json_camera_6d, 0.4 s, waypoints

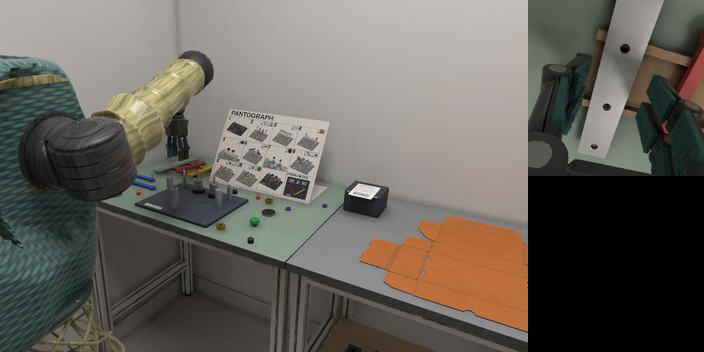R -365 -91 1701, -2 94 34, 80 22 -55, 56. Base. Camera 563, 3 -94 -34
{"arm": {"position": [-0.365, -0.091, 1.701], "rotation": [0.595, -0.263, 0.760, 0.804, 0.221, -0.552], "gripper": 0.056}, "base": [0.000, 0.000, 0.000]}

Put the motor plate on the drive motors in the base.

{"arm": {"position": [-0.367, -0.067, 1.711], "rotation": [0.587, -0.266, 0.765, 0.809, 0.219, -0.545], "gripper": 0.056}, "base": [0.000, 0.000, -0.001]}
